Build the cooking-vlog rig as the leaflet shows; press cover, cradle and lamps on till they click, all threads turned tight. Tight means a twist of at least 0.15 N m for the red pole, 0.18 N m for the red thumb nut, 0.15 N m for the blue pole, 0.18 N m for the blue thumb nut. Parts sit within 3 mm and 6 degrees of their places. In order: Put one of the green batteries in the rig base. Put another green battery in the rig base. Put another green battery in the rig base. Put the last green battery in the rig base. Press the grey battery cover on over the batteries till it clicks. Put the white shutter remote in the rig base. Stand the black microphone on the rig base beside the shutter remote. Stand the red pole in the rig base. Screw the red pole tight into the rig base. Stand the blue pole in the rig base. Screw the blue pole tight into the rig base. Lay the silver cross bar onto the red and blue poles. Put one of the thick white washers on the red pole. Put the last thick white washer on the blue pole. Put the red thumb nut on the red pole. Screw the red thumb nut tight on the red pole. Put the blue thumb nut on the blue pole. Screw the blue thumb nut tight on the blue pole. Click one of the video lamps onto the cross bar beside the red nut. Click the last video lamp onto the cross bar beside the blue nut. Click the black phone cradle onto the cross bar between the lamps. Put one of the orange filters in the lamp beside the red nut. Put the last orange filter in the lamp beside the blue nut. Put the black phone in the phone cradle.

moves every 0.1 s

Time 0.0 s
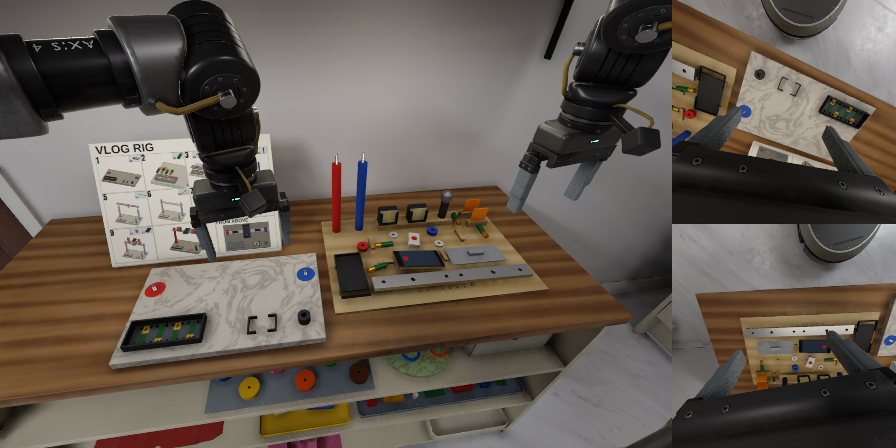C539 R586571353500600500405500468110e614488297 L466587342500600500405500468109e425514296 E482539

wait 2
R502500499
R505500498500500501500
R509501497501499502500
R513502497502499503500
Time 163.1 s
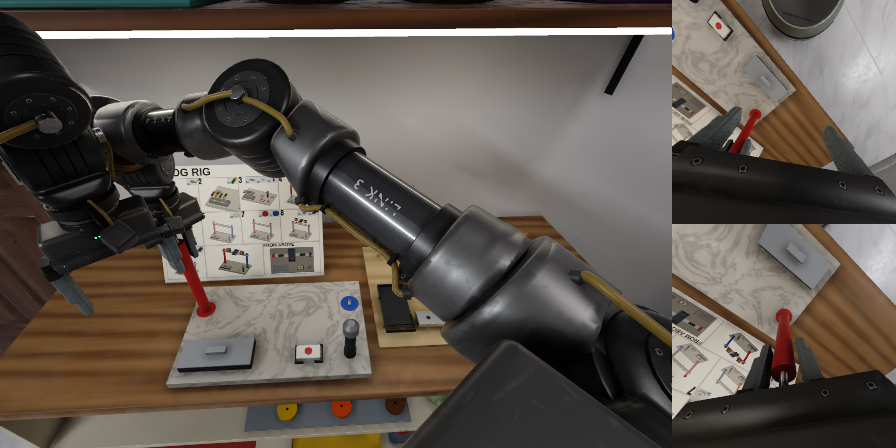C539 R424610359500600500440500420031e481530334 L428587322500600500422500437109e406514266 E462538

R500500500500437500500e500497499
R500500500500436500500e500501500
R500500500500437500500e499502500
R500500500500438500500e500500500
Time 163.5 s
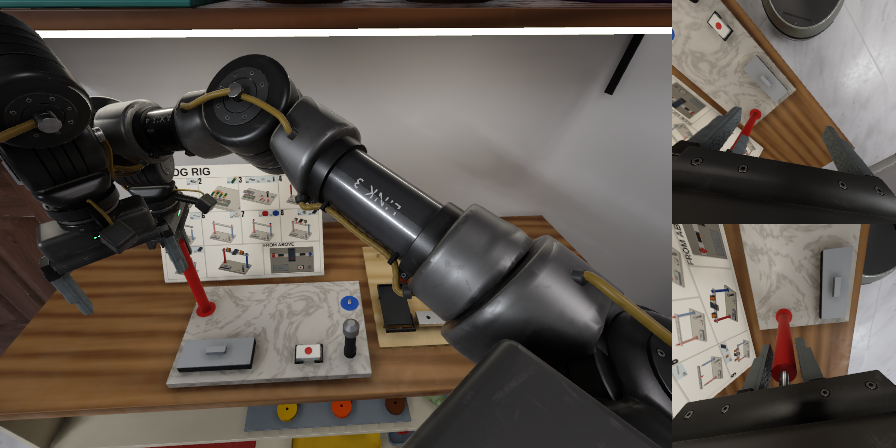C539 R424610359500600500519500402031e481529334 L428587322500600500422500437109e406514266 E462538

R500500500500437500500e500501500
R500500499500437500500e500500500
R500500500500436500500e500500500
R500499500500436500500e500500500
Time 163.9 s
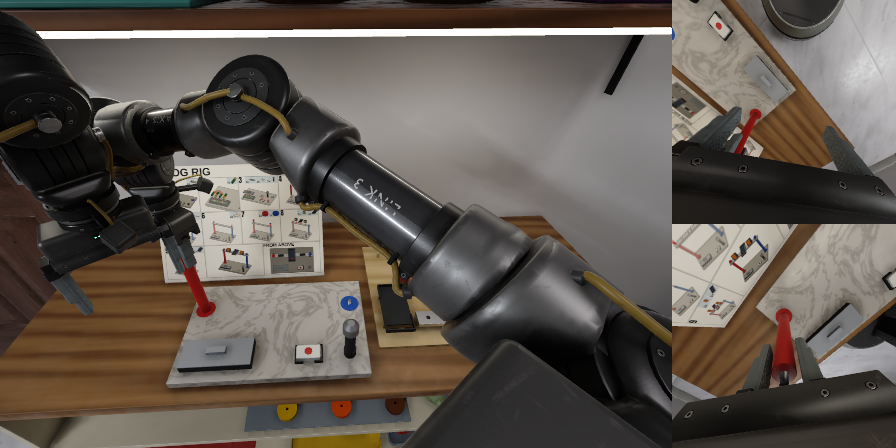C539 R424610359500600500590500457031e481529334 L428587322500600500422500437109e406514266 E462538

R500500500500437500500e500500500
R500500500500437500500e501500500
R500500500500437500500e502500501
R500499500500437500500e502500501
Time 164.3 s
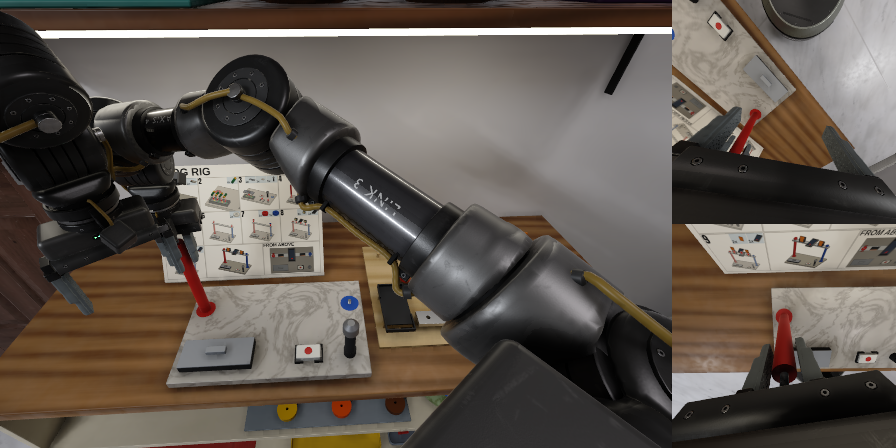C539 R424610359500600500593500537031e481529334 L428587322500600500422500437109e406514266 E462538

R500499500500436500500e502500501
R500500500500436500500e501500500
R500500500500436500500e501500500
R500500500500437500500e501499500
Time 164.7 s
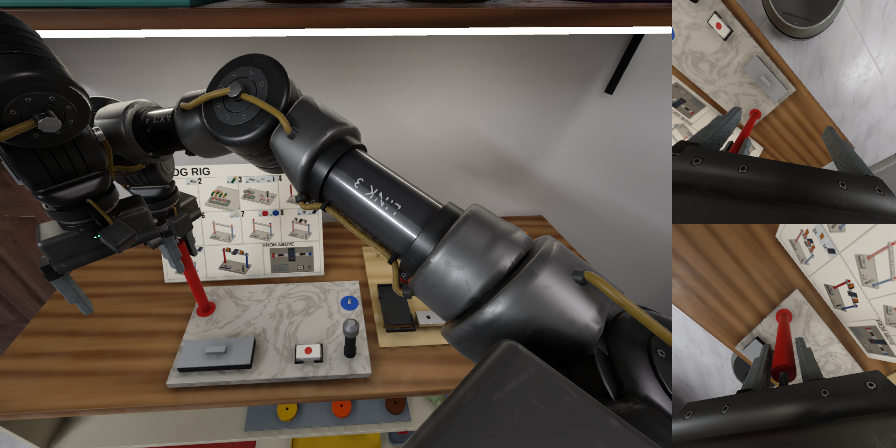C539 R424610359500600500544500590031e481529334 L428587322500600500422500437109e406514266 E462538

R500500499500437500500e500499500
R500500499500437500500e501500501
R500499500500436500500e501501501
R500500500500438500500e500501500
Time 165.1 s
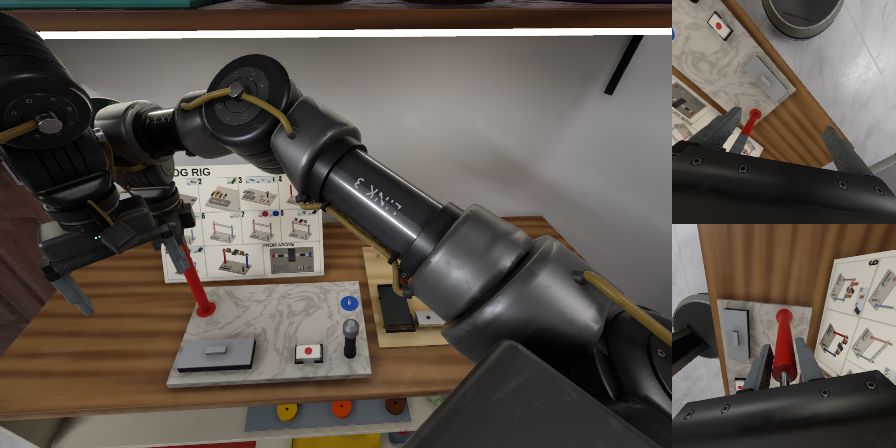C539 R424610359500600500454500589031e482529334 L428587322500600500422500437109e406514266 E462538

R500500500500445500500
R500500500500456500500e501499500
R500499500500474500500
hold
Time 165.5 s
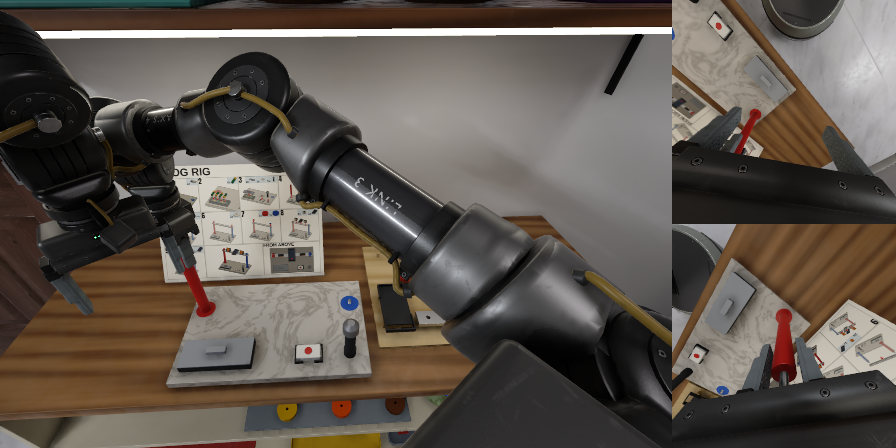C539 R424610359500600500416500555031e482529334 L428587322500600500422500437109e406514266 E462538

hold
hold
R500500500500514500488
R500500500500529500500
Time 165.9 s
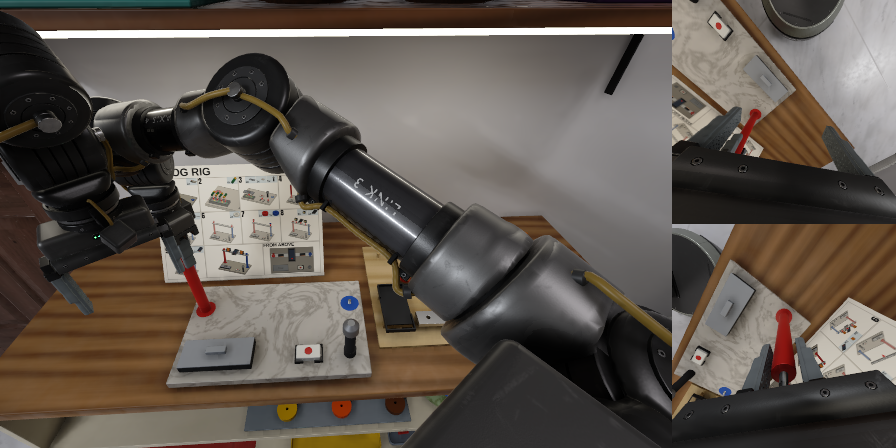C539 R424610359500600500422500563027e481529334 L428587322500600500422500437109e406514266 E462538

R500500500500546500500
R500500500500555500500e501504502
R500500500500560500500e501500501
R500500500500561500495
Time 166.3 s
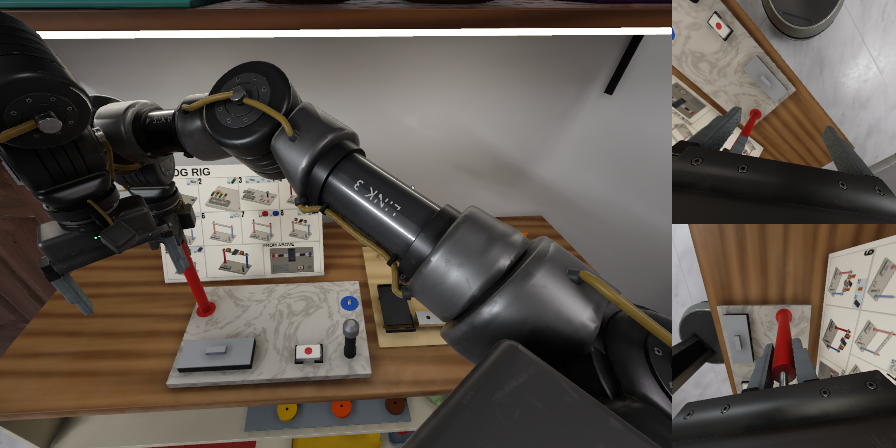C539 R424610359500600500482500598023e481531334 L428587322500600500422500437109e406514266 E462538

R500500500500562500500e500501500
R500500500500563500500e501499500
R500500499500562500500e502498501
R500500499500562500500e500500500
